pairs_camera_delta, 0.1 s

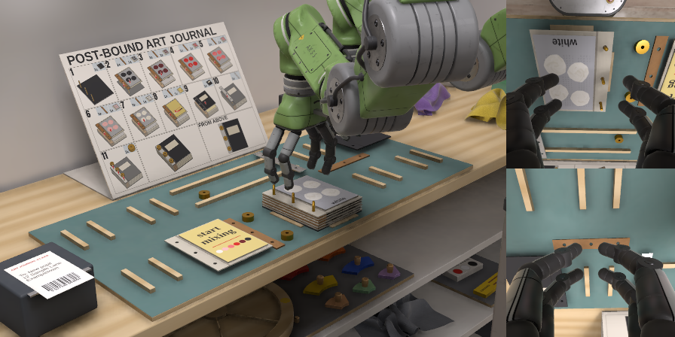R 192 -80 1603, 2 92 38, -74 27 -61, 19, tips 19 -17 146, 18 17 146, -18 17 146, -18 -18 146. L 85 6 1381, 2 92 39, -74 27 -61, 76, tips 18 46 147, 18 -46 147, -18 -46 147, -18 46 147. Base. Camera 626, -2 -92 -38

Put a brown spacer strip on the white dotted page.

R: position x=+0 y=+0 z=-1 rotation rx=-0.6 ry=-21.0 rz=-8.7 index index_x=+0 index_y=+1 index_z=+0 middle middle_x=+0 middle_y=+0 middle_z=+0 ring ring_x=+0 ring_y=+0 ring_z=+0 | L: position x=-43 y=+8 z=-39 rotation rx=-0.2 ry=+0.0 rz=+0.1 grip=+1 thumb thumb_x=+0 thumb_y=+0 thumb_z=+0 index index_x=+0 index_y=+0 index_z=+0 middle middle_x=+0 middle_y=+0 middle_z=+0 ring ring_x=+0 ring_y=+0 ring_z=+0 | base forward=+0 left=+0 turn_left=+0.0
